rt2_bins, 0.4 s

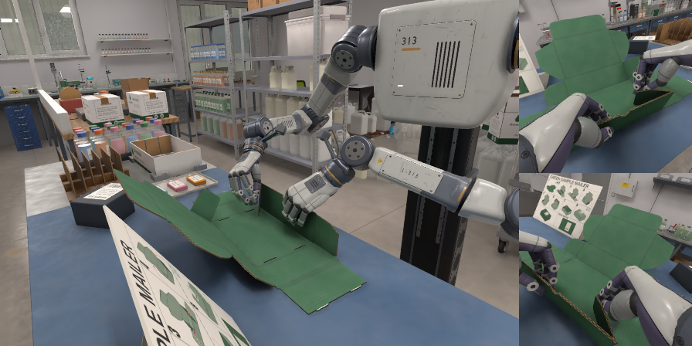R 399 -314 56, 12 41 -90, 99 4 15, 0, tips 13 44 122, 23 51 126, 3 51 125, -12 51 122, -28 53 109. L 377 -191 48, -13 -46 -88, -96 29 -1, 0, tips 16 -41 123, 23 -53 124, 4 -53 124, -12 -53 121, -27 -52 109. Base. Camera 933 279 428, -64 -68 -35, -71 70 -5

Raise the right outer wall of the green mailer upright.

0 133 108 128 126 111 134 255 128 128 128 128 128 128 128 128 128 128 128 128 128 128 128 128 128 128 128 128 128 255 128 128 128 128 128 128 128 128 128 128 128 128 128 128 128 128 128 128
